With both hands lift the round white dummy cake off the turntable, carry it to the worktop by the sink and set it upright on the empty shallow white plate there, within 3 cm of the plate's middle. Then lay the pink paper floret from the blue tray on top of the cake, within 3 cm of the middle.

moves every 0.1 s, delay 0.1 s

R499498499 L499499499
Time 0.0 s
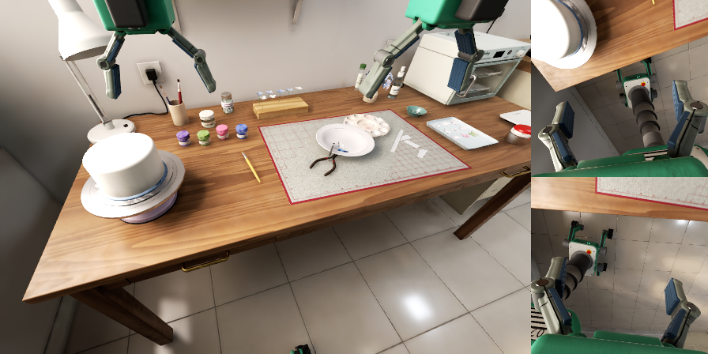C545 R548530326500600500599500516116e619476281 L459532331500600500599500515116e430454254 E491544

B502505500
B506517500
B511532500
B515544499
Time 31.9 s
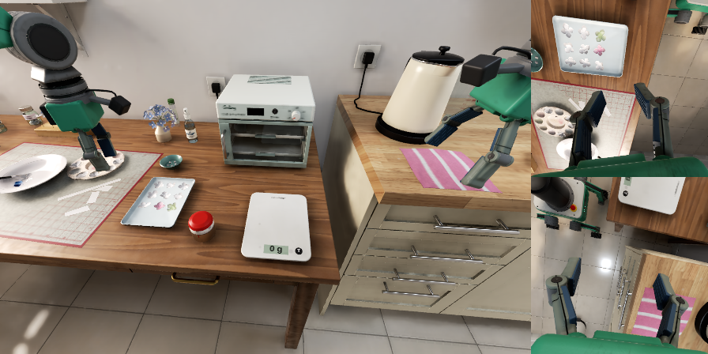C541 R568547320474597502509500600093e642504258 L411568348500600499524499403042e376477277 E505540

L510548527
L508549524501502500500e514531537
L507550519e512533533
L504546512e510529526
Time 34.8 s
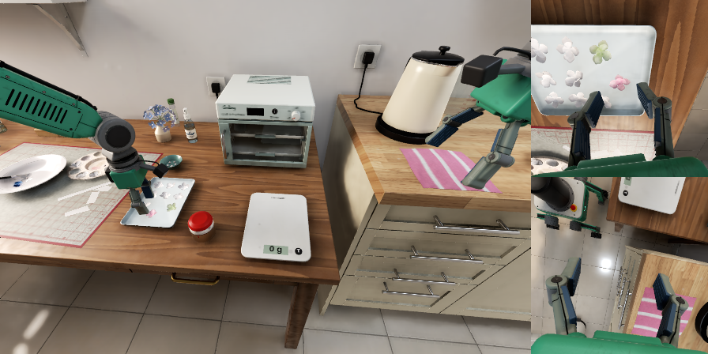C541 R569547319474597502509500600093e642504258 L415609354500600500514500401048e384496300 E505540

L499519500e502516509
L499514499
L500510499
hold
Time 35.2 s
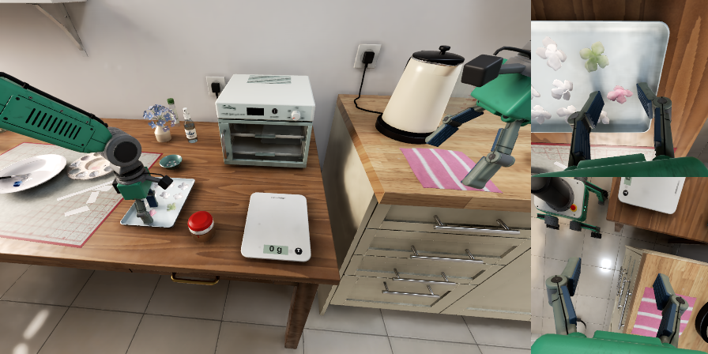C541 R569547319474597502509500600093e642504258 L415618354500600500514500401048e385501303 E505540

L500504499
hold
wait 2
L500502499
L500501499500500500490
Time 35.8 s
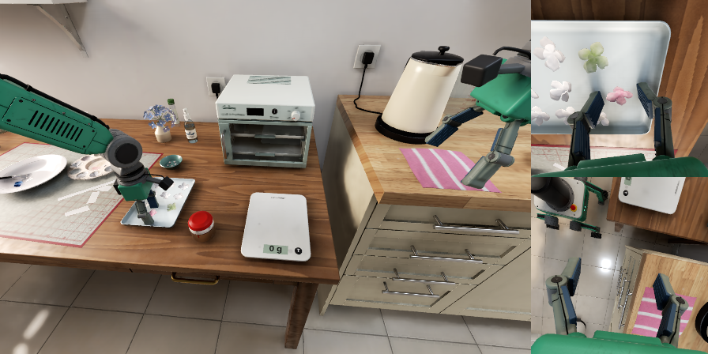C541 R569547320474597502509500600093e642504259 L415618354500600500514500401048e385502304 E505540

L500501499500500500490
L500501499500500500490
hold
hold
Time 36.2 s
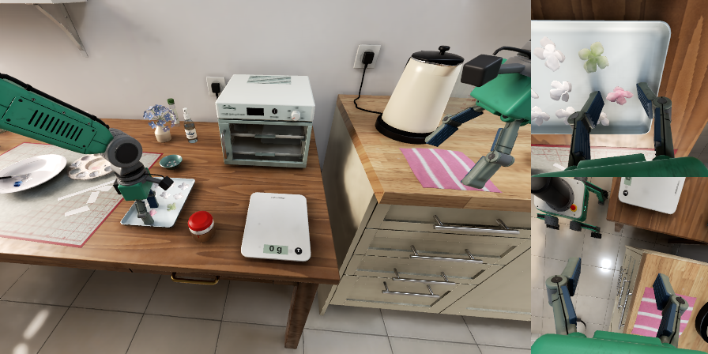C541 R569547319474597502509500600093e642504258 L415618354500600500514500401048e385502304 E505540

L500502499500500500491
hold
hold
hold
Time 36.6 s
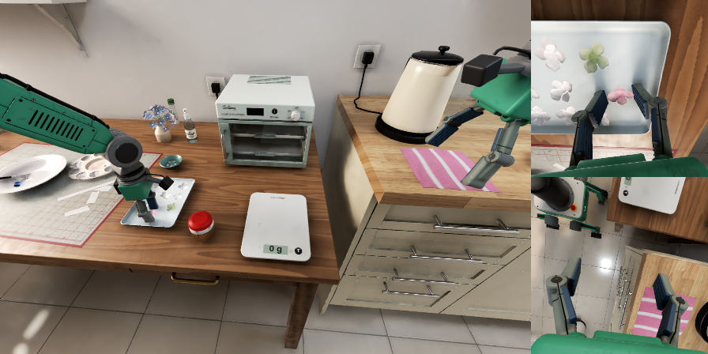C541 R569547319474597502509500600093e642504258 L415618354500600500514500401036e385502304 E505540

hold
L500494499
L500486499
L500473499
L500462498
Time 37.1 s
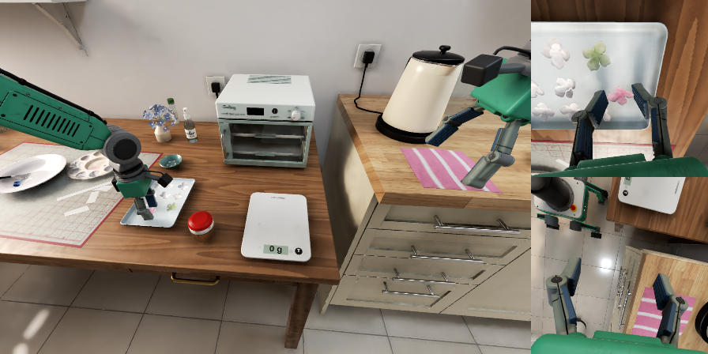C541 R569547319474597502509500600093e642504258 L415615354500600500514500401036e385500302 E505540

L502447498e492476481
L508437497e494473478
L521436495e504471482
L535441492e515472488
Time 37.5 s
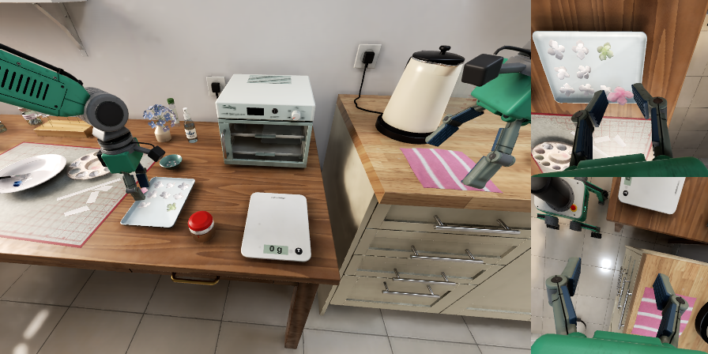C541 R569547319474597502509500600093e642504258 L417592353500600501514501401036e382489294 E505540

L548449490e525475493
L555457489e530479497
L559463488
L561465487
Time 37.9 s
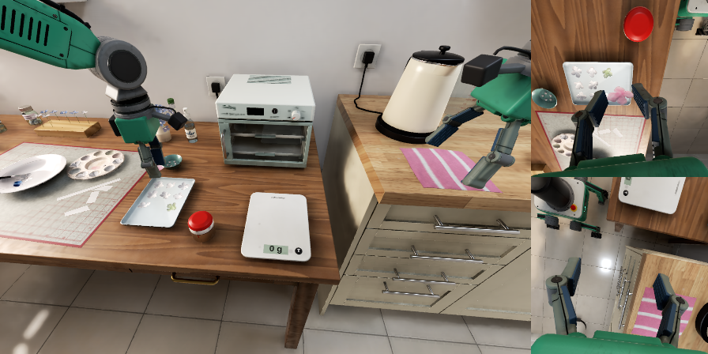C541 R569547319474597502509500600093e642504258 L438572349499600500514500401036e391478290 E505540

L561466487
L560467487
L560468487
L560467487e537493500
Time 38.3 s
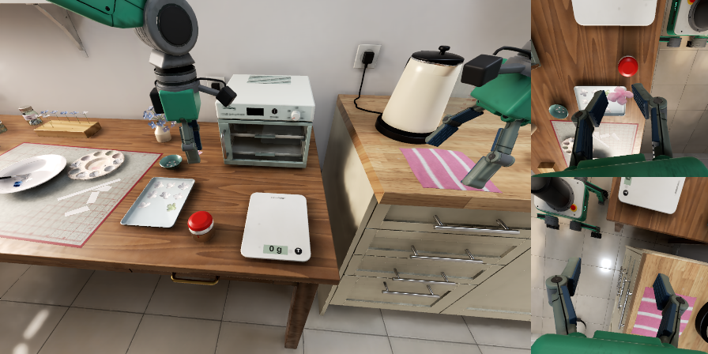C541 R569547319474597502509500600093e642504258 L463559344499600500514500401036e407470288 E505540

L560467487e538496500
L558468488
L549473489
L538479491
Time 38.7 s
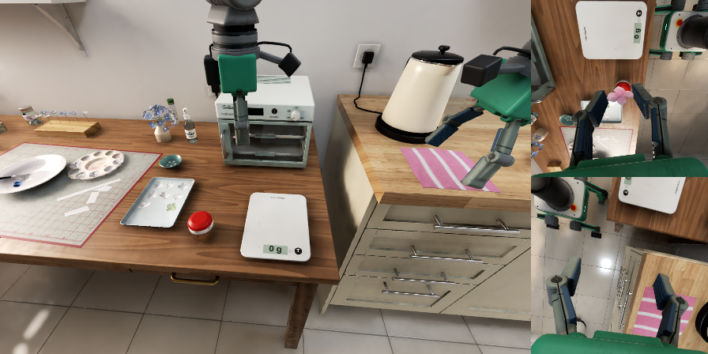C541 R568547319474597502509500600093e641504258 L488545339499600500514500401036e424467287 E505540

L520488495
L505495498
hold
hold
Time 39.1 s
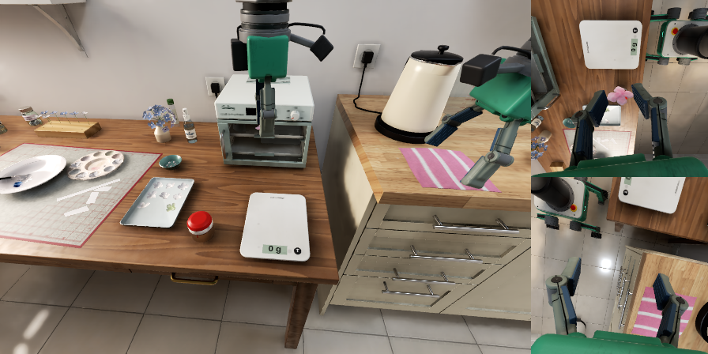C541 R568547319474597502509500600093e641504258 L496541338500600500514500401033e431466286 E505540

hold
hold
hold
hold
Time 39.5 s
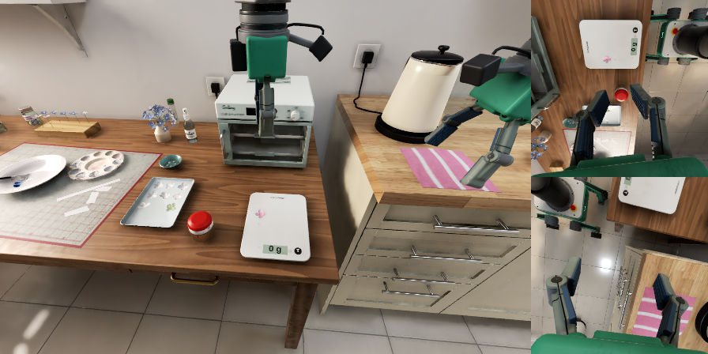C541 R568547319474597502509500600093e641504258 L496541338500600500514500401032e431466286 E505540

hold
L498513503500502500503
L497529507500504500508
L496546513500505500500
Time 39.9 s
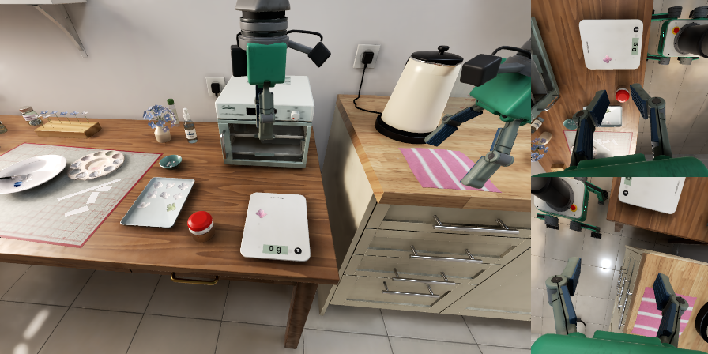C541 R568547319474597502509500600093e641504259 L496545339499600500512500401032e431467287 E505540

L495556516500506499514
L494562517500508499500
L494562516501508500503
L495562515501508500500e508536527
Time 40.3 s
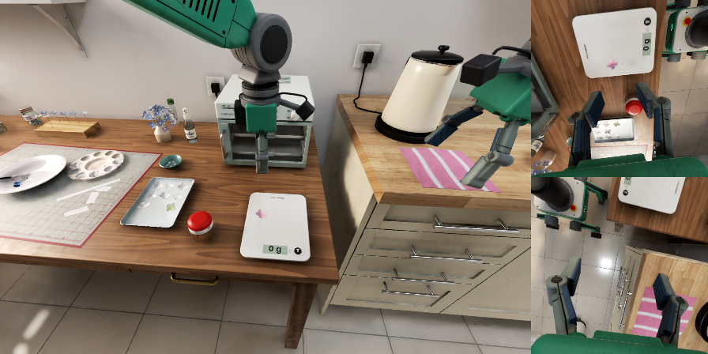C541 R568547319474597502509500600093e641504258 L494570346500600499502499400048e433477297 E505540

L496561512501507499500e507538526
L497556508501505499500e508535521
L498547504
L499536500
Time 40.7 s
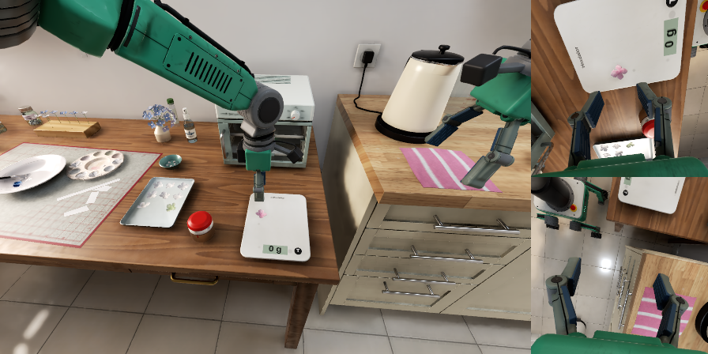C541 R568547319474597502509500600093e641504258 L493595350500600499494499400048e436491306 E505540

L498527499
L499514499
L499504499
hold
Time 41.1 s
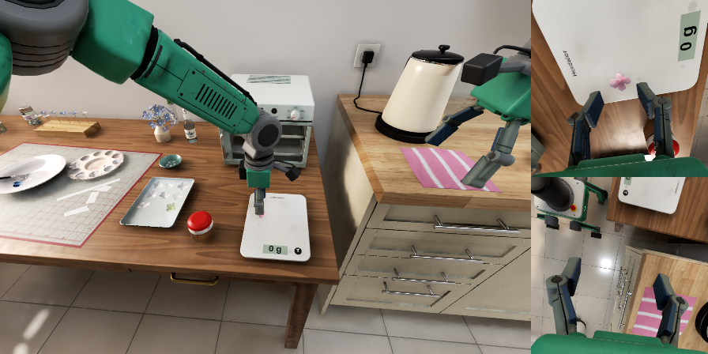C541 R568547319474597502509500600093e641504258 L493605351500600500493500400048e439498309 E505540

hold
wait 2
L498498499
L497498499
hold
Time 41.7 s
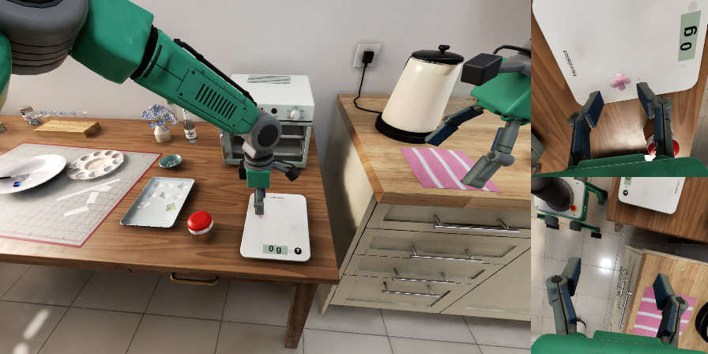C541 R568547319474597502509500600093e641504258 L493605351500600500494500400048e439497309 E505540

hold
hold
L501508498
L503517498500499500500
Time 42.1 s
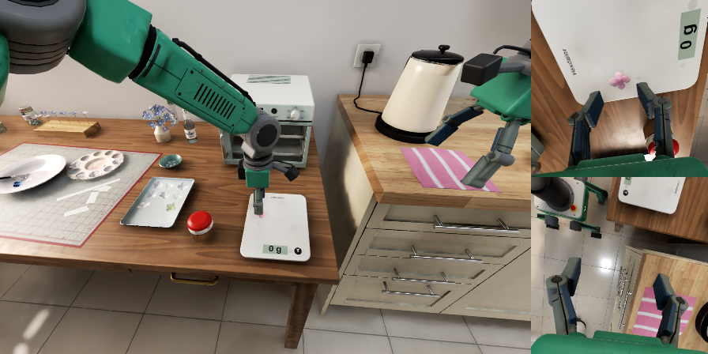C541 R568547319474597502509500600093e641504258 L493605351500600500494500400048e439497309 E505540

L503521498
L501518499
L499514499
L498510499
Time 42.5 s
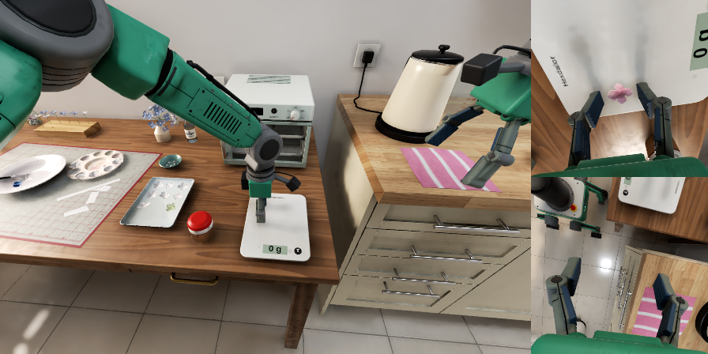C541 R568547319474597502509500600093e641504258 L494613350500600500495500400048e442502311 E505540

L499505499
hold
hold
hold
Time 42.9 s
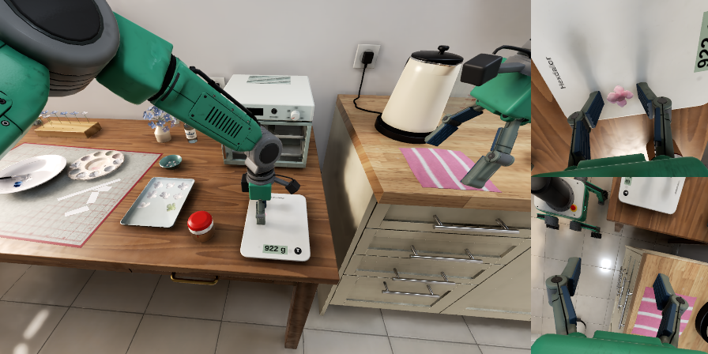C541 R568547319474597502509500600093e641504259 L494615351500600500495500400048e443504312 E505540

L499502499
L499501499500500500490
L499500499500500500490
L499500499500500500490
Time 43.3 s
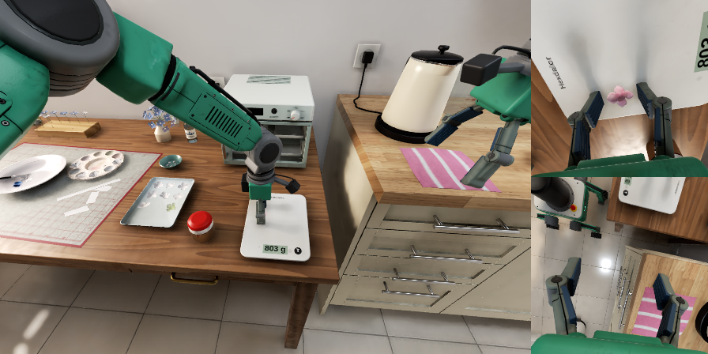C541 R568547319474597502509500600093e641504258 L494615351500600500495500400048e443504312 E505540

hold
L499501498500500500490
L499501498500500500493
hold
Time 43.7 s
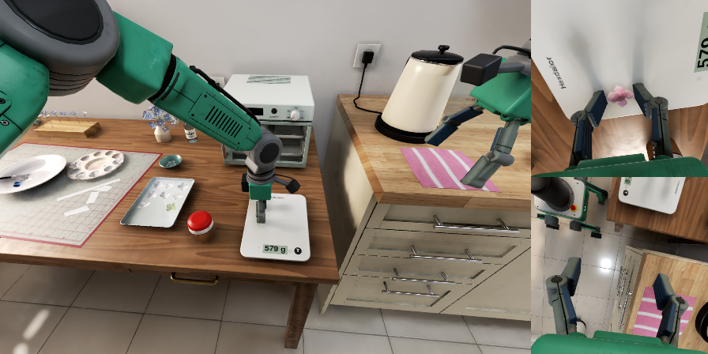C541 R568547319474597502509500600093e641504258 L494615351500600500495500400039e443504312 E505540

hold
hold
hold
hold
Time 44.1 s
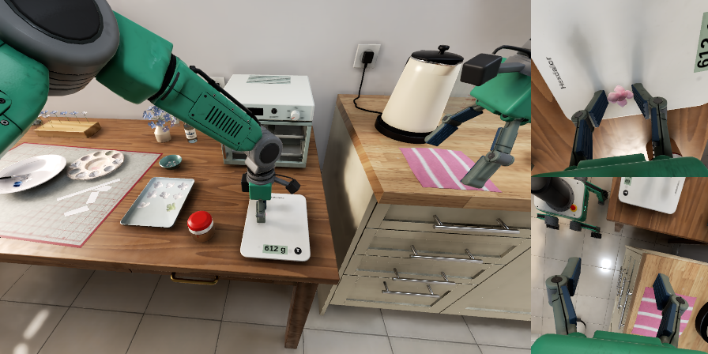C541 R568547319474597502509500600093e641504258 L494615350500600500495500400036e443504312 E505540

hold
L499494499
L499485499
L499473499
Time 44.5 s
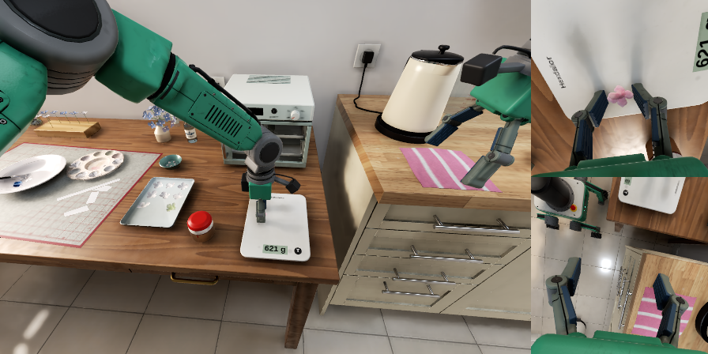C541 R568547319474597502509500600093e641504258 L494613350500600500495500400036e443503311 E505540

L499463499
L499450498e488476491
L499439497e486472488
L499433494e487470484
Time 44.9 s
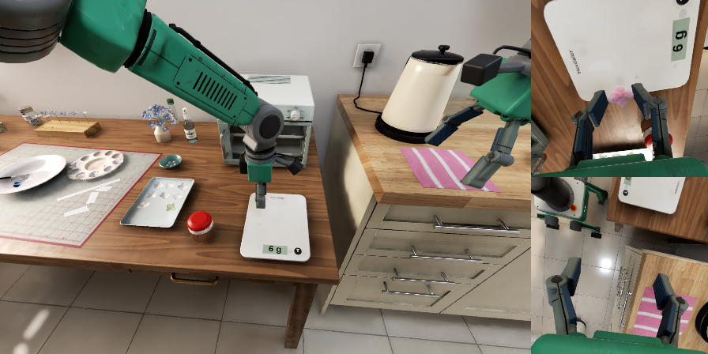C541 R568547319474597502509500600093e641504258 L494597350500600500495500400036e439495308 E505540

L501433490e489470481
L502434486e491471480
L502435483e492473479
L502435481e492475478
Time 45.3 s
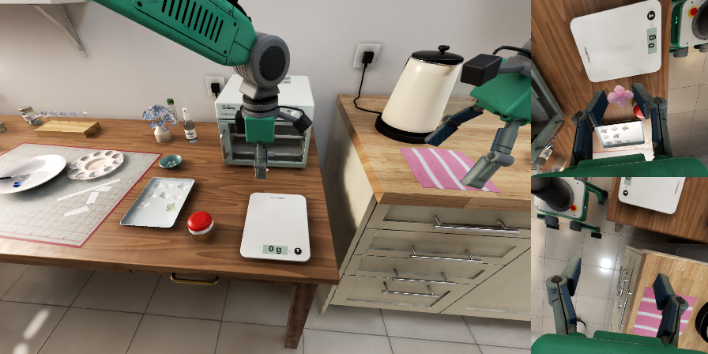C541 R568547319474597502509500600093e641504258 L494569346500600500495500400036e433480299 E505540

L502438481
L502446483
L501458486
L500476492
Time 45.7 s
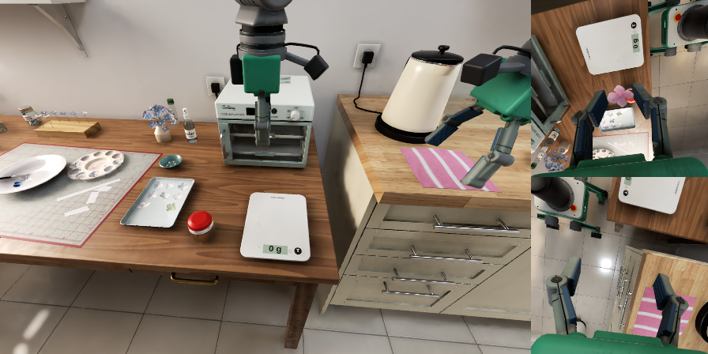C541 R568547319474597502509500600093e641504258 L496545339500600500495500400036e430469290 E505540

hold
hold
hold
hold
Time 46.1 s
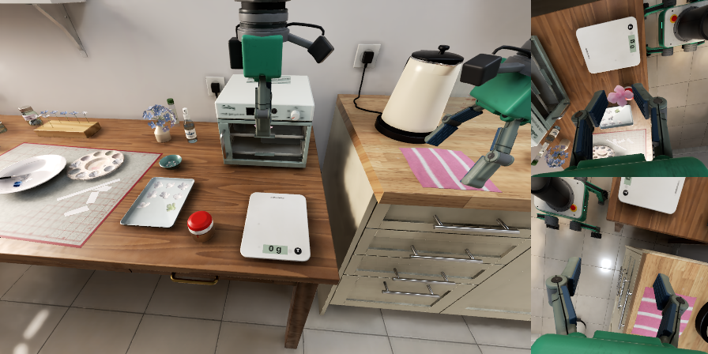C541 R568547319474597502509500600093e641504258 L496541338500600500495500400036e429467287 E505540

hold
B500499500
B500495500
B501488500
B502481500
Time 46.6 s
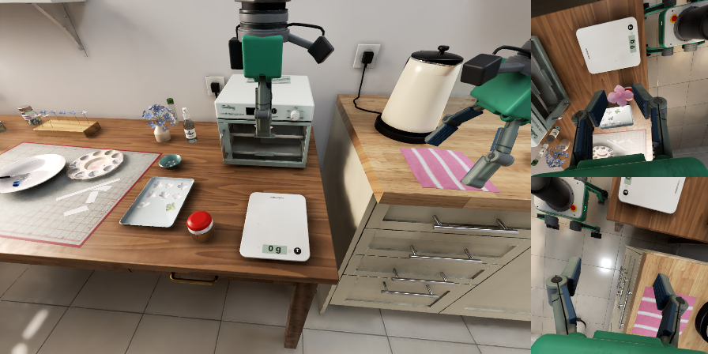C541 R568547319475597502509500600093e642504258 L496541338500600500495500400036e430467287 E505540

B502474500
B502468500
L504498498 B503463501
B503458501
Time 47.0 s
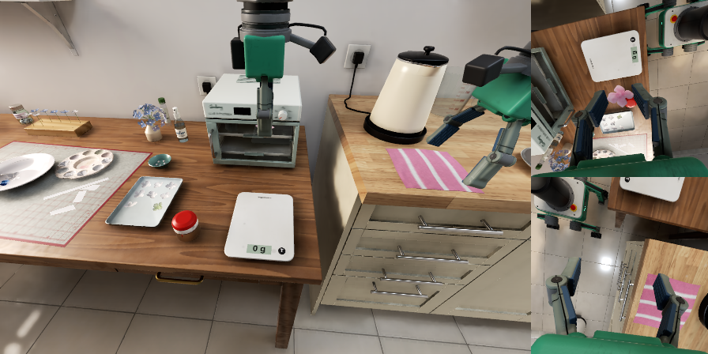C541 R569547319475597502509500600093e641504258 L497541338500600500495500400036e430467287 E505540

B504453500
B504448500
B504443500
B504439501
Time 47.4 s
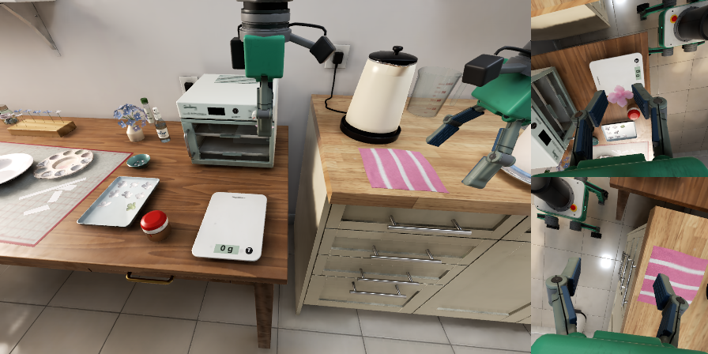C541 R569547319475597502509500600093e640504258 L497541338500600500495500400036e428467287 E505540

B505435501
B506432500
B506429500
B506427501
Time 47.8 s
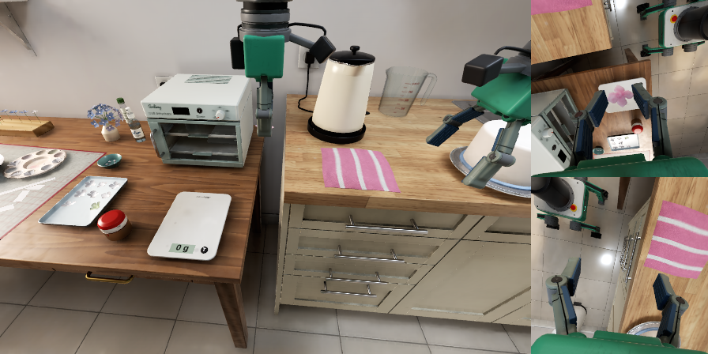C541 R569547319474597502509500600093e639504258 L497541338500600500495500400036e427467287 E505540

B505426501
B505426500
B506425500
B506425500
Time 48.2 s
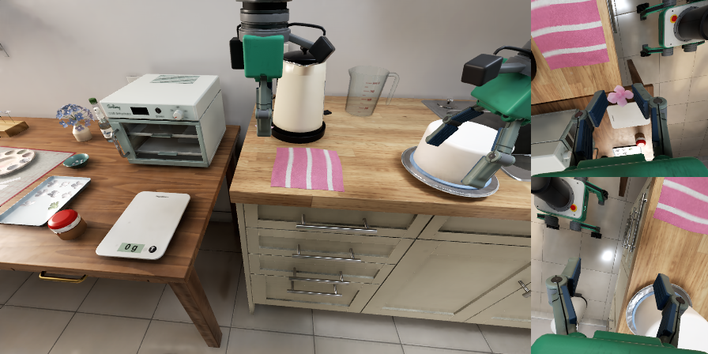C541 R569547319474597502509500600093e638504258 L496541338500600500495500400036e426467287 E505540

B506425501
B505427501
B505429500
B505431500
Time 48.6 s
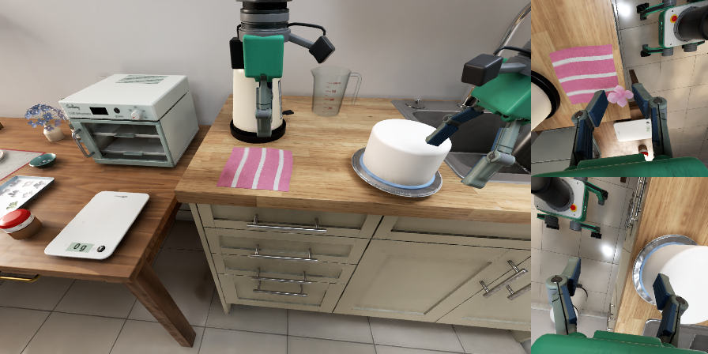C541 R568547319474597502509500600093e637504258 L496541338499600500495500400036e426467287 E505540

B505434501
B505438501
B505442500
B504447500
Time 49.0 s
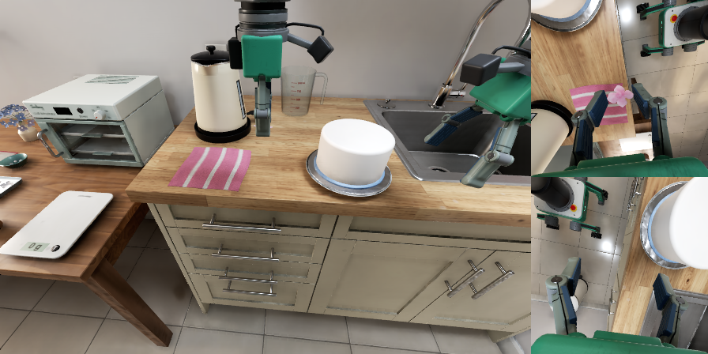C541 R568547319474597502509500600093e637504258 L496541338500600500495500400036e426467287 E505540

B504451500
B503456500
B503462500
B502467500
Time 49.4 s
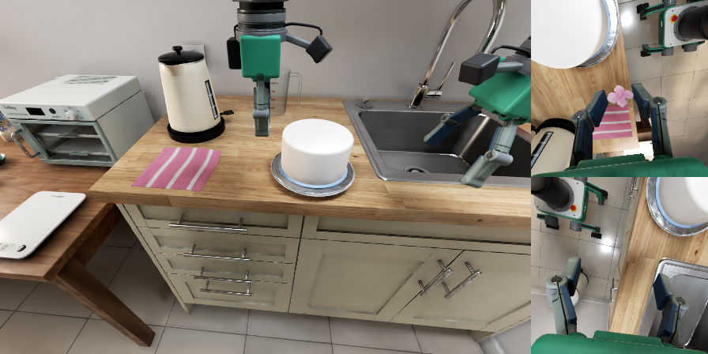C541 R567547319474597502509500600093e638503259 L495541338500600500495500400036e426467287 E505540

B502473500
B502480501
B501486500
B500493500
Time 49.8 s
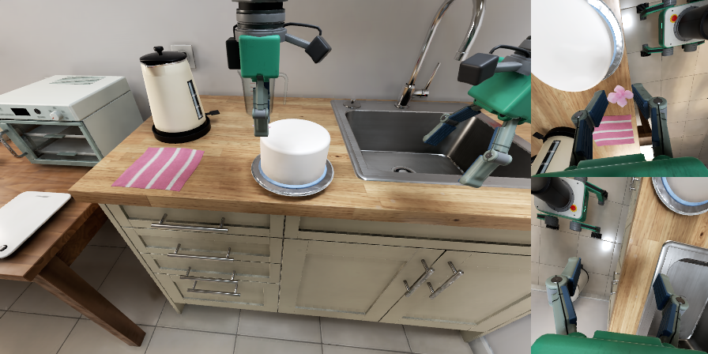C541 R567547319474597502509500600093e638503259 L495541338499600500495500400036e426467287 E505540

hold
hold
hold
hold
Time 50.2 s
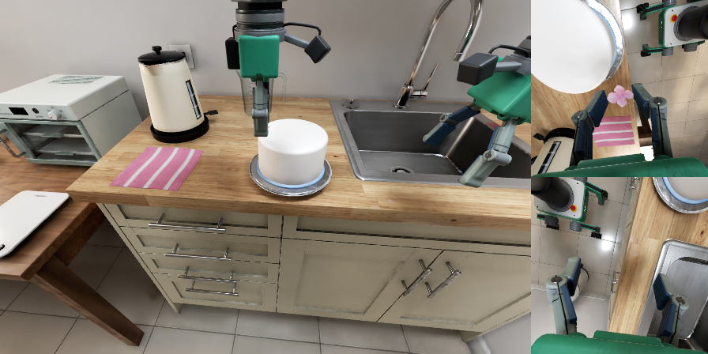C541 R567547319474597502509500600093e640503259 L495541338500600500495500400036e428467287 E505540

hold
hold
hold
hold
